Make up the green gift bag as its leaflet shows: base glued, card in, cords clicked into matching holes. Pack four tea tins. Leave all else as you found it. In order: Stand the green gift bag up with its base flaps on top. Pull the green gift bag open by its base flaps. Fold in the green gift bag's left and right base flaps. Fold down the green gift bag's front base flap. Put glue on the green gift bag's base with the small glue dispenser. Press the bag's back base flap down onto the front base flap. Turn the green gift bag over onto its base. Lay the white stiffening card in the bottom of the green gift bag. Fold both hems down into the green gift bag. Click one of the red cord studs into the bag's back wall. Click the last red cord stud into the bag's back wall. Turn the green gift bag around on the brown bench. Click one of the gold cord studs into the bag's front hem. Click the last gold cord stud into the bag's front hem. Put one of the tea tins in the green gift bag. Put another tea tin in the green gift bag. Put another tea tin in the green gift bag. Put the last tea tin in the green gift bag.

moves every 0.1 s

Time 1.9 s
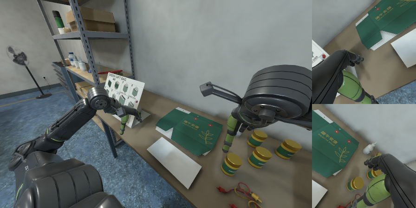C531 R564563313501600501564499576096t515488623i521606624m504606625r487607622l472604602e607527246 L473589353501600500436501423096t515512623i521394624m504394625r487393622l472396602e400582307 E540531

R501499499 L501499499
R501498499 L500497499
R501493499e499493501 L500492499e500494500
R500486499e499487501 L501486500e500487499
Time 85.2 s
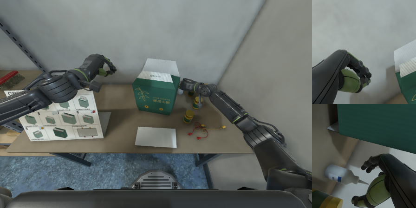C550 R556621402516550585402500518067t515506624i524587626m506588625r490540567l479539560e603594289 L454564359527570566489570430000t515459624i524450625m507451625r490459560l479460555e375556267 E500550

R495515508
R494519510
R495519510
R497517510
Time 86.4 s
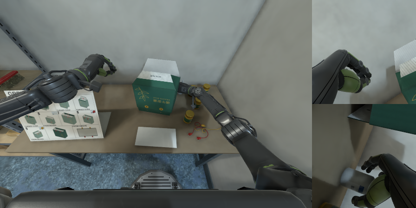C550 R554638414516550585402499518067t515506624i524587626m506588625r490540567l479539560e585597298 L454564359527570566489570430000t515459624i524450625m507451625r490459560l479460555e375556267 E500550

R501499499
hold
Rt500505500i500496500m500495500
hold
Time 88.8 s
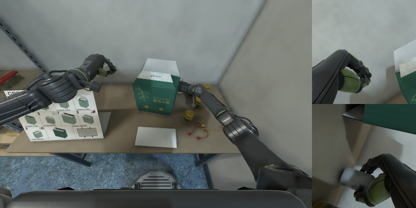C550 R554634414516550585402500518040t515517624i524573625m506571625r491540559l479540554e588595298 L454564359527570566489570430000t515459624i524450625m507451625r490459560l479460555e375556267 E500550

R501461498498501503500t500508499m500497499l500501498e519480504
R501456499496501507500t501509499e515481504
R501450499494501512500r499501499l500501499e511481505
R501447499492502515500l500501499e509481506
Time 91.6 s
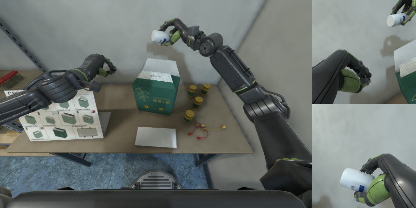C550 R510541392421547538495432573039t514517624i524572625m506571625r490543556l478542551e595572306 L454564359527570566489570430000t515459624i524450625m507451625r490459560l479460555e375556267 E500550

R465500480491502517500
R466500481492503517500
R467501481492503517500
R468502482492503517500
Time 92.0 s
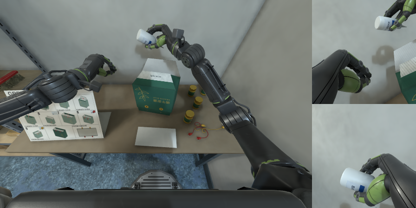C550 R494541383412530536514444582040t515517624i524572625m506571625r490543556l478542551e578588306 L454564359527570566489570430000t515459624i524450625m507451625r490459560l479460555e375556267 E500550

R472502484492503517500e462525492
R474504484492502517500e470519492
R475506485492502516500e468520489
R479516487492502515500e469525483
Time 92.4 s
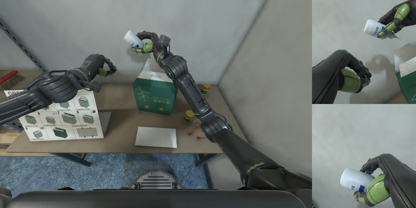C550 R482543377408512537529460587040t515517624i524572625m506571625r490543556l478542551e563599302 L454564359527570566489570430000t515459624i524450625m507451625r490459560l479460555e375556267 E500550

R483531489493502516500e472532472 L501498499
R490533492494502513500e480527473
R497516496
hold
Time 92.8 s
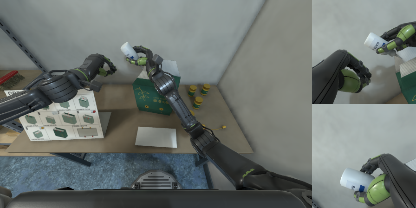C550 R476554374408499538537473589039t515517624i524572625m506571625r490543556l478542551e555609292 L454564359527570566489570430000t515459624i524450625m507451625r490459560l479460555e376556268 E500550

hold
hold
hold
hold
hold
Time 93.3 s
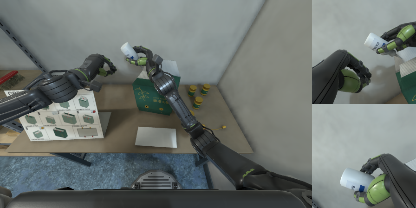C550 R476554374408499538537473589039t515517624i524572625m506571625r490543556l478542551e555609293 L454564359527570566489570430000t515459624i524450625m507451625r490459560l479460555e376556268 E500550

hold
R502499499t503510499
hold
hold
hold
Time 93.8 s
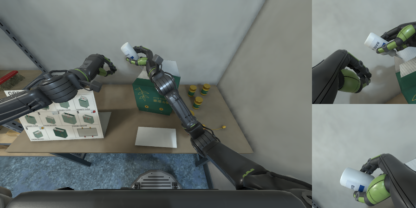C550 R477554374408499538537473589039t516517625i524572625m506571625r490543556l478542551e555609293 L454564359527570566489570430000t515459624i524450625m507451625r490459560l479460555e376556268 E500550

R503509504
R505519509
R507522511
R509518508
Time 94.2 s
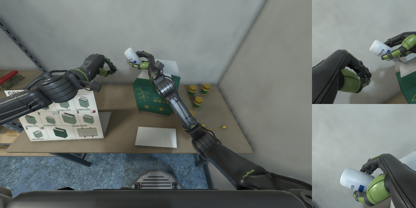C550 R478562379408499538537473589039t516517625i524572625m506571625r490543556l478542551e556611291 L454564359527570566489570430000t515459624i524450625m507451625r490459560l479460555e376556268 E500550

R515510502
R520502497t500510498
R522498494
R523499494
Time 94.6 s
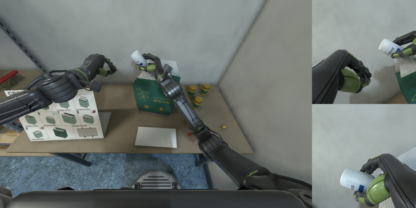C550 R487564378408499538537473589039t515517624i524572625m506571625r490543556l478542551e563612289 L454564359527570566489570430000t515459624i524450625m507451625r490459560l479460555e376556268 E500550

R523499494e524499498
R523499495
R523498495
R522499494
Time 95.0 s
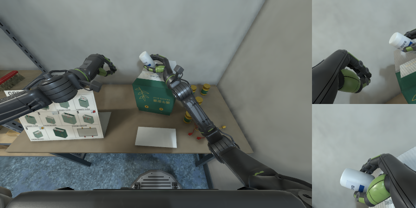C550 R496564376408499538537473589039t515517624i524572625m506571625r490543556l478542551e573612287 L454564359527570566489570430000t515459624i524450625m507451625r490459560l479460555e375556268 E500550

R522499494
R523499495
R523499495
R521496493
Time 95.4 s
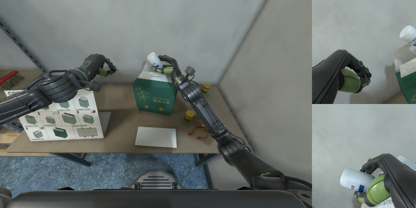C550 R506564374408499538537473589039t515517624i524572625m506571625r490543556l478542551e582611285 L454564359527570566489570430000t515459624i524450625m507451625r490459560l479460555e375556268 E500550

R514481486
R507469480e511491505
R502476485
R501491494
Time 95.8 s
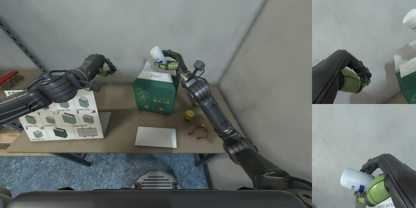C550 R508555368408499538537473589039t515517624i524572625m506571625r490543556l478542551e587609285 L454564359527570566489570430000t515459624i524450625m507451625r490459560l479460555e375556268 E500550

hold
hold
hold
hold
R500475499
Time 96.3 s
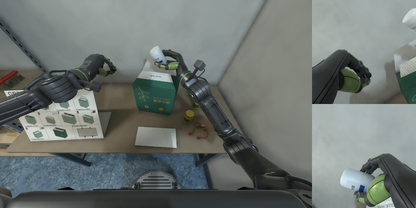C550 R508555368408499538537473589039t515517624i524572625m506571625r490543556l478542551e587609285 L454564359527570566489570430000t515459624i524450625m507451625r490459560l479460555e375556267 E500550

R501453499501500499500
R503446501503499493500e512460532
R506454504506499487500e523450529
R512466509508498484500t503509499
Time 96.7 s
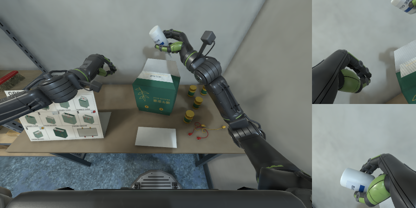C550 R509535369408507538533465588039t515517624i524572625m506571625r490543556l478542551e592593298 L454565359527570566489570430000t515459624i524450625m507451625r490459560l479460555e375556267 E500550

R518482514508498484500
R521489517509498484500
R520493518508498483500
R521495520508498483500
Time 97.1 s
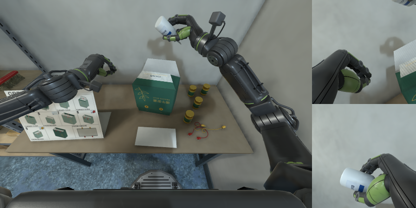C550 R516530377411525537519448583039t516517624i524572625m506571625r490543556l478542551e604575299 L454564359527570566489570430000t515459624i524450625m507451625r490459560l479460555e375556267 E500550

R523497521508498483500
R524497521509498484500
R525497522509498484500
R525497522508498483500t500510499i500495499m500497498
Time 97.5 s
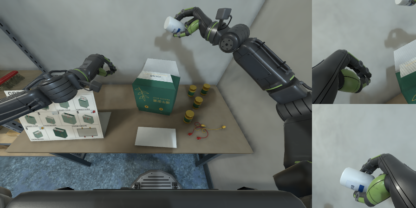C550 R527530387418542539502435576039t516517624i524572625m506571625r490543556l478542551e611558298 L454564359527570566489570430000t515459624i524450625m507451625r490459560l479460555e375556267 E500550

R524496522508498483500
R522497521509498483500
R521497521509498483500
R522498521509498483500
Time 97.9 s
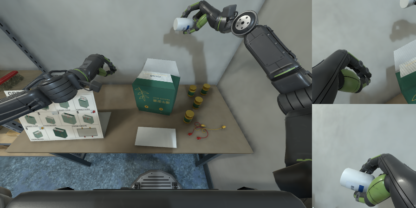C550 R538530398430557543482428567039t515517624i524572625m506570624r490543556l478542551e608554301 L454564359527570566489570430000t515459624i524450625m507451625r490459560l479460555e375556267 E500550

R521498520509498484500
R521500519509498483500
R519503518509498483500
R517509516509498483500
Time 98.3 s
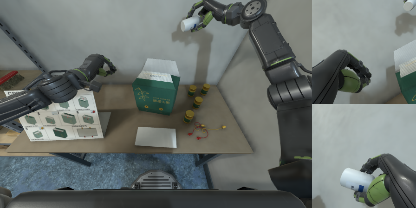C550 R547531407444567549462427556039t515517624i524572625m506570624r490543556l478542551e601551306 L454564359527570566489570430000t515459624i524450625m507451625r490459560l479460555e375556267 E500550

R514515513509498483500
R511520510509499484500
R509524507509499483500
R506529505508498483500e499506500
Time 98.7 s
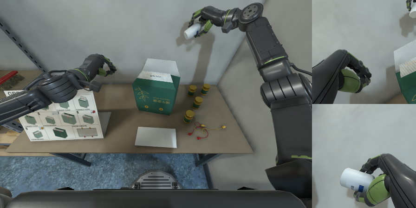C550 R553540413461572557442433546039t515517624i524572625m506570624r490543556l478542551e598552308 L454564359527570566489570430000t515459624i524450625m507451625r490459560l479460555e375556267 E500550

R503534503508498483500e502510498
R501539500508498484500e505516496
R500542498508498484500
R500544498509498483500
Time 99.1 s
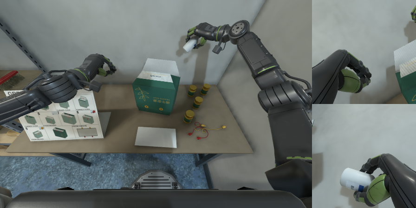C550 R554557414478573565425445537039t515517624i524572625m506570624r490543556l478542551e600558306 L454564359527570566489570430000t515459624i524450625m507451625r490459560l479460555e375556267 E500550

R498546497509498484500
R498546497508498484500
R499546497508498483500
R499545498508498484500e501516495
